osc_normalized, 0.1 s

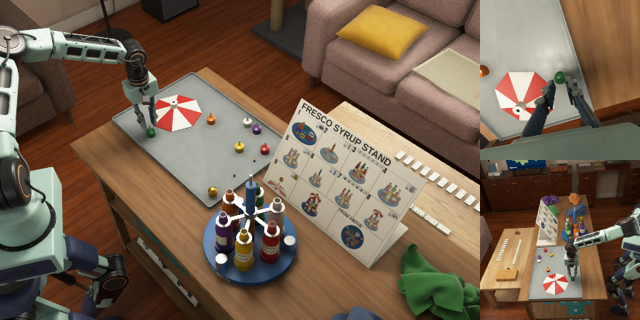R 359 455 69, 0 0 -100, -93 -37 0, 26. Base. Camera 376 -715 1184, 16 63 -76, 97 -26 -1

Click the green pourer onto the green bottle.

[-0.001, 0.001, -0.035, 0.000, 0.000, 0.000, 0.63, 0.000, 0.000, 0.000]
